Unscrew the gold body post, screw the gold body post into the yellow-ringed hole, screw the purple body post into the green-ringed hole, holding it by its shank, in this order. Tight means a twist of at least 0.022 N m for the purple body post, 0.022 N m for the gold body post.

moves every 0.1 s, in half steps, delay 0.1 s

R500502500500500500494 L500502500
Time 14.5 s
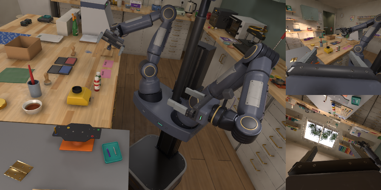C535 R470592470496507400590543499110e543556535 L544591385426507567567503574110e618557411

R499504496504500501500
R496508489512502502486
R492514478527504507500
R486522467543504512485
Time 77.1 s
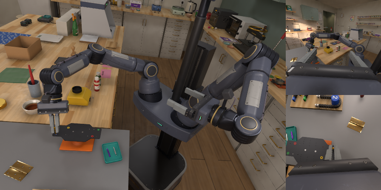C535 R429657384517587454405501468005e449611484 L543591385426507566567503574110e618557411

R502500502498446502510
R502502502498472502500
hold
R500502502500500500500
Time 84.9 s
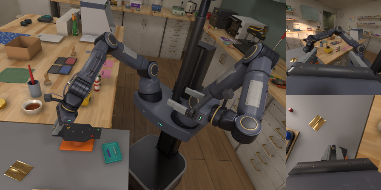C535 R427657384454587482463500593015e466588473 L544591385426507567567503574110e618557411

R501502504500596500500
R503502505500592500500
R504502503500578502500
R503500505500556502485
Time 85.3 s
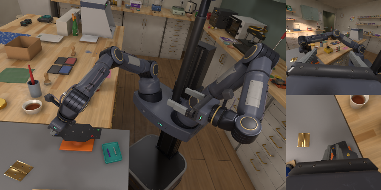C535 R427657385453587516532500595015e476596453 L544591385426507566567503574110e618557411

R501500504500528500500
R500502502500510500500
R500502502
hold
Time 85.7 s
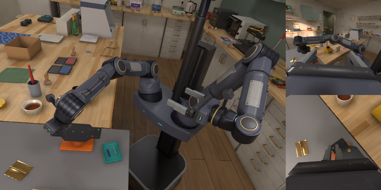C535 R428657385456587525549500587006e480605444 L544591385426507566567503574110e618557411

hold
R500500500500498500500
R500500500500482500500
R500500500498460500500e469450547
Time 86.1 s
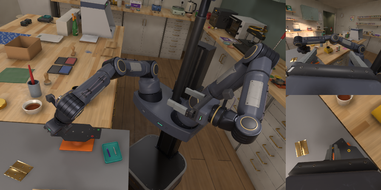C535 R428657385456586524547499588004e480605444 L544591385426507566567503574110e618557411

R498500500498436500500
R498500498500418500500
R498500498500408500500
R498500498500406500500e455466589
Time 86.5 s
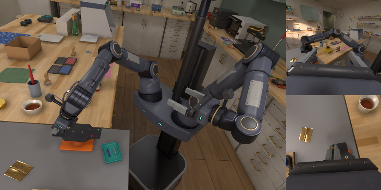C535 R428657385450587499498500600005e473592458 L544591385426507567567503574110e618557411

R501502496500406500500
R501502496500406500500
R503502496500406502500
R503502496500404502500e445536565
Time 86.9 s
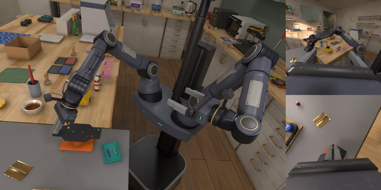C535 R428657384463587467434500575005e464587477 L544591385426507567567503574110e618557411

R503500496500404500500
R503500496500406500500
R505500497498404502500
R504500499498406502500e470580484
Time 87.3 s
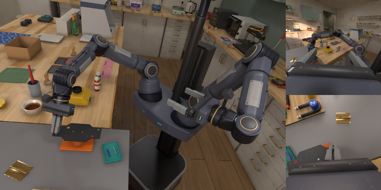C535 R428657384494587451401500513005e453598488 L544591385426507566567503574110e618557411

R504500499498406502500
R504500499498408502500
R504500499498424500500
R504500499498442500510
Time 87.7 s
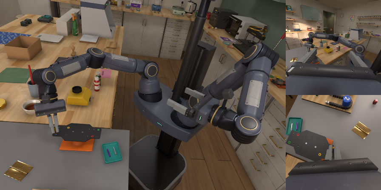C535 R429657384526587458415501448005e450613480 L543591385426507566567503574110e618557411

R504500499498468502500
hold
R502502500498498500500
hold
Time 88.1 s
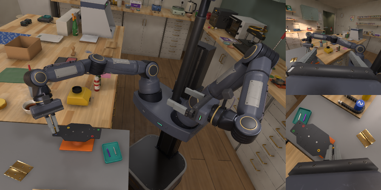C535 R429657384534587464427500432010e454616469 L543591385426507567567503574110e618557411

hold
hold
R502500502
hold
hold
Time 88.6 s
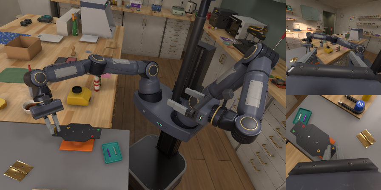C535 R429657384534587464427500431015e454617469 L544591385426507566567503574110e618557411

R500500500500520500500
R498500500500542500500
R498500502500564500500e473470582
R500500500500582500500
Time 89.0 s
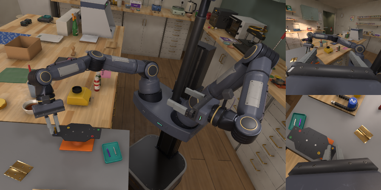C535 R429657384526587457414500448015e451614475 L543591385426507567567503574110e618557411

R500498502500590500500
R500500502500592500500e516432535
R500500502498596500500
R500500502498594500500
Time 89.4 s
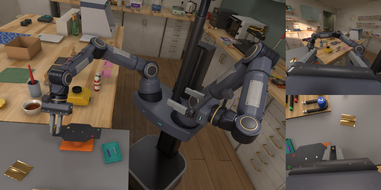C535 R428657384493587451401500513015e451602488 L544591385426507567567503574110e618557411

R497500504500594500500
R499500504500596498500e553454443
R499500504498596500500
R497500504500596500500
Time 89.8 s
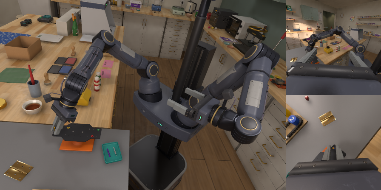C535 R428657384466587464427500568015e461588481 L544591385426507567567503574110e618557411

R499500504500596500500e544512415
R501502504500594500500
R501502504500596500500
R504500503500594500500
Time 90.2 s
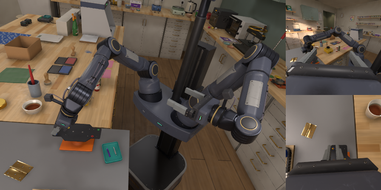C535 R427657385450587499498500600015e471590463 L544591385426507566567503574110e618557411

R503502505500576500500
R503502505500554500485
R501500504500530502500
R502502502500510502500
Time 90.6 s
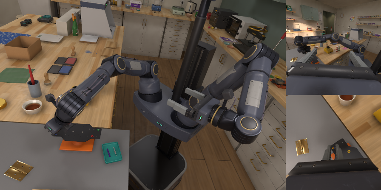C535 R428657385456587524547500588015e479603446 L544591385426507566567503574110e618557411

R500500502
hold
hold
R498500502500498500500
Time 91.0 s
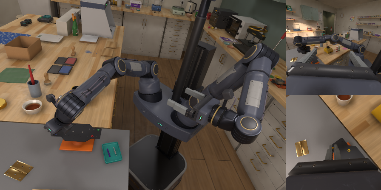C535 R428657385456587525549500587004e480605445 L544591385426507566567503574110e618557411

R498500500500482500500
R498500500500462500500e473454546
R496500499498436500500
R496500497498416500500
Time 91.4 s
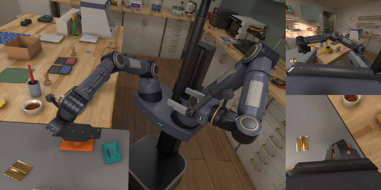C535 R428657385453587516531499595004e478600449 L544591385426507567567503574110e618557411

R498500498498406502500
R498500498500404502500e455462591
R499500496500406500500
R501500496500406500500
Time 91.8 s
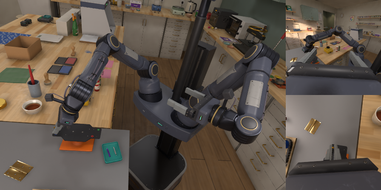C535 R428657385454587482463500593004e469588468 L544591385426507567567503574110e618557411

R501502496500404502500
R501502496500406502500e448536564
R503500496500404502500
R503500496500404502500
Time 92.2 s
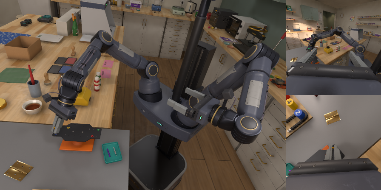C535 R428657384477587457412500547005e458590484 L544591385426507566567503574110e618557411

R503500496498404502500
R503500496498404502500e470582488
R505500497498406502500
R504500499496408501500
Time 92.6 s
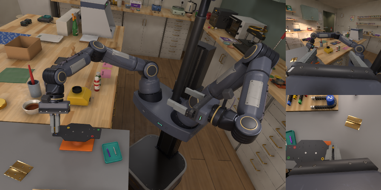C535 R429657384512587453402501478005e450606487 L544591385426507566567503574110e618557411

R504500499496422501500
R502500498498444502510
R502500498498468502500
hold
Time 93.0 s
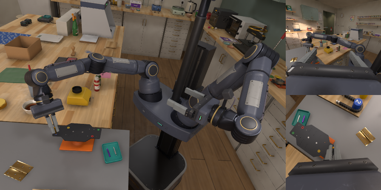C535 R429657384534587464426501433005e453616471 L543591385426507566567503574110e618557411

hold
hold
R502500502
R502500502
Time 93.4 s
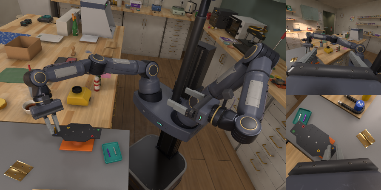C535 R429657384534587464427500432015e454616469 L544591385426507566567503574110e618557411

hold
hold
R500502500500518500500
R500502500500542500500
R500500502500566500500e472470584
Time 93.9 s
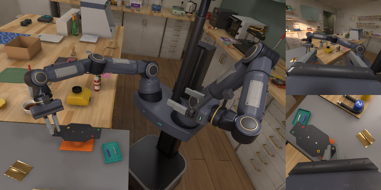C535 R429657384532587462424500436015e453615471 L544591384426507566567503574110e618557411

R500498502500580500500
R498498502500588500500
R500500502498592500500
R500502502498596500500e531426510
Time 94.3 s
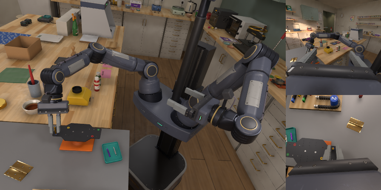C535 R428657384506587451401500486015e450606487 L544591385426507567567503574110e618557411

R500500502498592500500
R500500502500594498500
R499498504500596498500e553452443
R497500504500598500500
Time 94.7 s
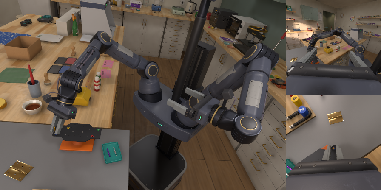C535 R428657384473587458415500553015e459590484 L544591385426507567567503574110e618557411

R497500504500596500500
R499500504500594500500
R501500504500596500500e540530414
R501502504500594502500
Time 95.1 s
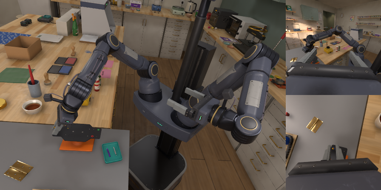C535 R427657385454587482463500593015e469587468 L544591385426507566567503574110e618557411

R501504506500590502500
R504502503500574500500
R504502503500556500485
R501502504500530500500
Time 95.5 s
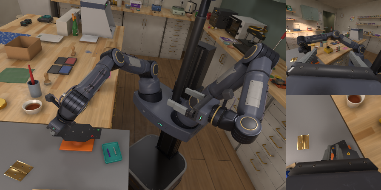C535 R427657385452587515531500595015e478600449 L544591385426507566567503574110e618557411

R502500502500510500500
hold
hold
R500502502
